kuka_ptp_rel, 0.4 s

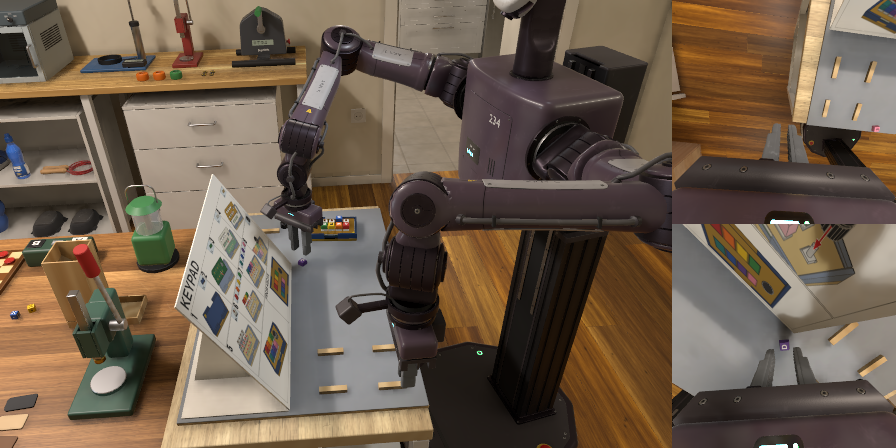R joints 108 28 -122 95 -65 13 -63, 504 -143 62, 0 0 -100, 62 -78 0, 26. L joints 141 63 -139 103 -84 20 -69, 450 386 190, 0 0 -100, -18 -98 0, 10. Torso joints 685. Base. Camera 668 855 800, -20 -81 -56, -96 26 -3

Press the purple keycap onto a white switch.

R: PTP_REL {A1 -3.12, A2 -1.74, A3 -2.67, A4 -2.08, A5 4.03, A6 -1.87, A7 0.07}
L: PTP_REL {A1 0.16, A2 0.11, A3 0.02, A4 0.12, A5 -0.13, A6 -0.02, A7 0.01}
L: GRIP(9.8)
